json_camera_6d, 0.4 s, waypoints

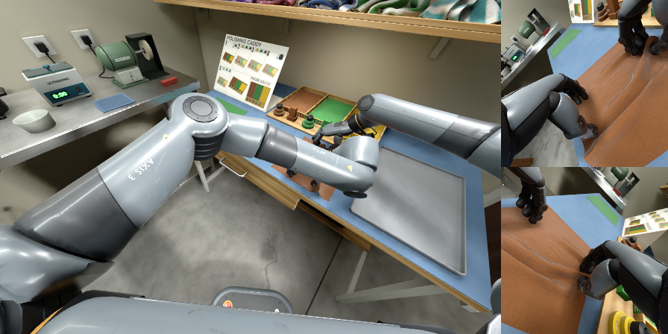R 299 -72 680, -1 66 75, -84 -41 35, 20, tips 18 37 119, 26 72 124, 6 75 123, -15 77 121. L 191 31 588, -1 66 75, 66 57 -49, 55, tips 17 -10 123, 27 -81 124, 6 -81 124, -16 -82 121. Base. Head 5 49. Camera 1298, 0 -66 -75
{"right": {"position": [0.299, -0.072, 0.680], "rotation": [-0.535, 0.631, -0.562, -0.845, -0.405, 0.350], "gripper": 0.020, "thumb": [0.018, 0.037, 0.119], "index": [0.026, 0.072, 0.124], "middle": [0.006, 0.075, 0.123], "ring": [-0.015, 0.077, 0.121]}, "left": {"position": [0.191, 0.031, 0.588], "rotation": [0.749, -0.497, 0.438, 0.662, 0.567, -0.490], "gripper": 0.055, "thumb": [0.017, -0.010, 0.123], "index": [0.027, -0.081, 0.124], "middle": [0.006, -0.081, 0.124], "ring": [-0.016, -0.082, 0.121]}, "base": [0.000, 0.000, 0.000], "head": [0.082, 0.849]}

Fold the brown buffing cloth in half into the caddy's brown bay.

{"right": {"position": [0.303, -0.069, 0.682], "rotation": [-0.536, 0.629, -0.563, -0.844, -0.401, 0.356], "gripper": 0.021, "thumb": [0.017, 0.029, 0.123], "index": [0.026, 0.066, 0.124], "middle": [0.006, 0.069, 0.123], "ring": [-0.014, 0.066, 0.121]}, "left": {"position": [0.193, 0.035, 0.589], "rotation": [0.751, -0.492, 0.441, 0.661, 0.569, -0.490], "gripper": 0.062, "thumb": [0.017, -0.004, 0.123], "index": [0.027, -0.081, 0.125], "middle": [0.006, -0.083, 0.125], "ring": [-0.016, -0.082, 0.121]}, "base": [0.000, 0.000, 0.000], "head": [0.081, 0.849]}
